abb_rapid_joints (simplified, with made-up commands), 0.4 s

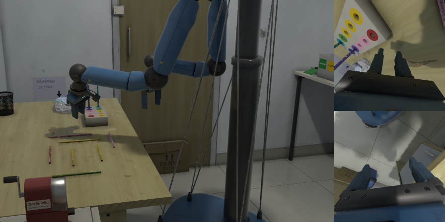R joints -15 -10 110 0 -100 34, 363 -139 41, 0 0 -100, 32 95 0, 94. L joints 10 14 83 24 -85 -22, 577 209 69, 26 -36 -89, 27 92 -29, 30. Torso joints 694. Base. Camera -309 1665 576, 30 -91 -28, -95 -31 1
T_ROB_R: MoveAbsJ [-15.2,-10.0,110.2,-0.1,-100.2,33.7], v10, fine, tool0;
T_ROB_R: g_MoveTo 94.0;
T_ROB_L: MoveAbsJ [9.6,14.2,83.2,23.7,-85.2,-22.5], v10, fine, tool0;
T_ROB_L: g_MoveTo 30.3;
Set_torso [693.8];
Set_base [0.0,0.0,0.0];

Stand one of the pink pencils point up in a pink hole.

T_ROB_L: MoveAbsJ [12.6,23.9,69.1,12.5,-96.6,0.0], v200, fine, tool0;
Set_base [0.1,0.0,0.0];
